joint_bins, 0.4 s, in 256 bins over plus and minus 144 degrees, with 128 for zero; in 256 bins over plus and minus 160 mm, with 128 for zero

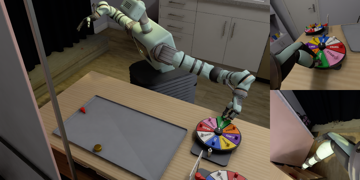R joints 4 91 57 140 -127 89 -67, 470 -287 211, 61 68 -42, 58 -74 -34, 81, tips 13 -10 103, 18 89 104, 3 90 105. L joints -38 40 97 87 118 -96 47, 90 734 70, 50 -19 -85, -34 -94 1, 2, tips 15 -28 104, 13 -48 106, 6 -37 55. Torso joints 89. Base. Camera 824 1358 881, -33 -74 -59, -91 42 -2

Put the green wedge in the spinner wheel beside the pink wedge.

128 128 128 128 128 128 128 255 128 128 128 128 128 128 128 128 128 133 125 129 130 126 131 124 0 128 133 130 127 122 130 128 128 128 128 128 128 128
